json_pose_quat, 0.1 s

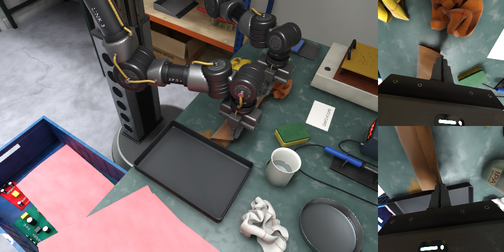R 483 -155 82, 0 0 -100, 100 -1 0, 3. L 484 71 81, 0 0 -100, 100 -1 0, 3. Base. Camera 637 -634 741, -35 51 -79, 83 56 0
{"right": {"position": [0.483, -0.155, 0.082], "rotation": [0.001, -0.710, -0.704, 0.001], "gripper": 0.003}, "left": {"position": [0.484, 0.071, 0.081], "rotation": [0.001, -0.709, -0.705, 0.002], "gripper": 0.003}, "base": [0.000, 0.000, 0.000]}

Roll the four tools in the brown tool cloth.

{"right": {"position": [0.486, -0.155, 0.069], "rotation": [-0.001, -0.710, -0.704, 0.000]}, "left": {"position": [0.488, 0.072, 0.069], "rotation": [0.000, -0.709, -0.705, 0.000]}}
